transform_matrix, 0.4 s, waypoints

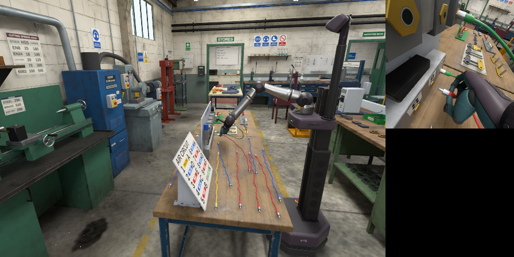R 698 -122 50, 35 -1 -94, -1 -100 0, 0, tips 18 36 106, 18 58 107, 6 45 62, -10 43 55, -22 42 51. Base. Camera 645 1697 709, 16 -94 -31, -99 -16 -2
matrix: 0.935 -0.015 0.354 0.698 -0.013 -1.000 -0.008 -0.122 0.354 0.003 -0.935 0.050; gripper: 0.000; thumb: 0.018 0.036 0.106; index: 0.018 0.058 0.107; middle: 0.006 0.045 0.062; ring: -0.010 0.043 0.055; little: -0.022 0.042 0.051
base: 0.000 0.000 0.000

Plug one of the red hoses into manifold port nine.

matrix: 0.934 -0.014 0.357 0.704 -0.012 -1.000 -0.008 -0.121 0.357 0.003 -0.934 0.049; thumb: 0.019 0.044 0.102; index: 0.020 0.049 0.102; little: -0.021 0.042 0.050
